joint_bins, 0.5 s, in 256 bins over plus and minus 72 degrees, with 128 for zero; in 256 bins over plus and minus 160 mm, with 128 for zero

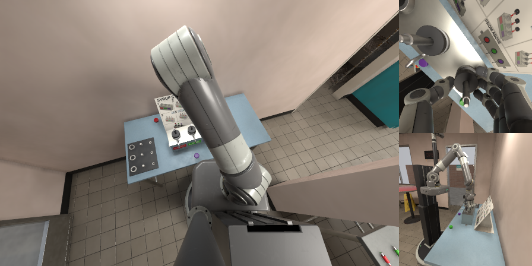R joints -50 39 -41 128 41 37 -15, 461 100 167, 0 0 -100, 91 -41 0, 50, tips 0 -36 176, 30 31 178, 0 37 178, -30 31 178. Torso joints 883. Base. Head 0 63. Camera 3 156 944, 45 0 -89, -1 -100 0

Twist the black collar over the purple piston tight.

108 144 104 128 147 148 213 58 128 125 128 128 131 128 128 130 128 128 130 128 128 128 128 128 128 128
